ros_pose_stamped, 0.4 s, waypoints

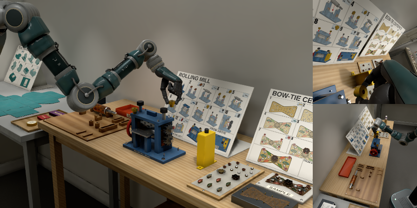R 246 -669 211, -25 -1 -97, 5 -100 0, 10, tips 16 31 124, 16 65 125, 6 45 62, -10 43 56, -22 41 51. Base. Camera -1207 -813 648, 95 13 -29, 14 -99 0
pose: {position: {x: 0.2462, y: -0.6695, z: 0.2108}, orientation: {x: 0.992, y: 0.023, z: -0.126, w: 0.004}}
gripper: {position: 0.0095}
thumb: {thumb_x: 0.0159, thumb_y: 0.0308, thumb_z: 0.1241}
index: {index_x: 0.0156, index_y: 0.0652, index_z: 0.1253}
middle: {middle_x: 0.0063, middle_y: 0.0453, middle_z: 0.0624}
ring: {ring_x: -0.0105, ring_y: 0.0433, ring_z: 0.0557}
little: {little_x: -0.0218, little_y: 0.0415, little_z: 0.0511}
base: {forward: 0.0000, left: 0.0000, turn_left: 0.000}

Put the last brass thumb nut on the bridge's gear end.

pose: {position: {x: 0.2547, y: -0.6576, z: 0.1834}, orientation: {x: 0.992, y: 0.024, z: -0.125, w: 0.004}}
gripper: {position: 0.0000}
thumb: {thumb_x: 0.0171, thumb_y: 0.0494, thumb_z: 0.1179}
index: {index_x: 0.0183, index_y: 0.0457, index_z: 0.1186}
middle: {middle_x: 0.0063, middle_y: 0.0445, middle_z: 0.0628}
ring: {ring_x: -0.0107, ring_y: 0.0436, ring_z: 0.0553}
little: {little_x: -0.0214, little_y: 0.0414, little_z: 0.0511}
base: {forward: -0.0001, left: 0.0000, turn_left: 0.000}
